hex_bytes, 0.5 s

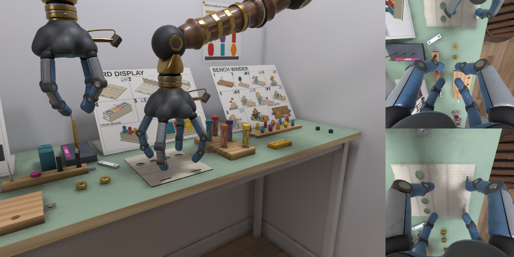R -61 236 631, -2 100 5, -23 4 -97, 107, tips 0 -63 179, 63 0 178, 0 63 178, -62 0 178. L -272 89 567, 1 100 0, 98 -1 -22, 43, tips 0 31 178, 31 0 179, 0 -31 179, -31 0 179. Base. Camera 283, -1 25 97, 100 2 0

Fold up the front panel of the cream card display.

7FE7F38C880A7F97FD73C800800800800800800800800800800800800800800800800800800C68800800800800800800800800800800800800800800800
